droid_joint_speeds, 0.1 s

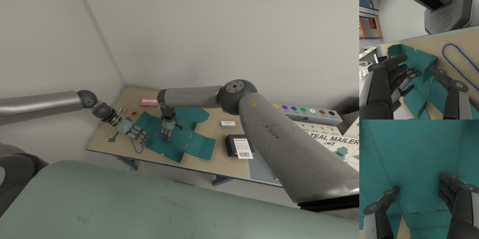R joints 84 -18 -120 62 -62 8 11, 473 140 20, -1 0 -100, -95 30 1, 86, tips 0 -53 145, 23 51 147, 0 51 146, -23 51 146. L joints 79 79 -108 111 -51 30 19, 349 275 101, -17 -67 -73, 15 71 -69, 49, tips 0 34 145, 23 -33 147, 0 -33 147, -23 -33 147. Torso joints 808. Base. Head 11 56. Camera 120 16 703, 55 11 -83, 19 -98 0

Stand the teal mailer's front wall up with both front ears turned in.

[0.00, 0.00, 0.00, -0.01, 0.00, 0.00, 0.00, 0.33, 0.000, 0.000, 0.000, 0.000, 0.000, 0.000, 0.000, 0.000, 0.000, 0.000, 0.000, 0.000, -0.17, -0.04, -0.05, -0.20, 0.15, 0.44, -0.10, 0.55, 0.000, 0.000, 0.000, 0.000, 0.000, 0.000, 0.000, 0.000, 0.000, 0.000, 0.000, 0.000, 0.000, 0.000, 0.000, 0.00, 0.00, 0.00]
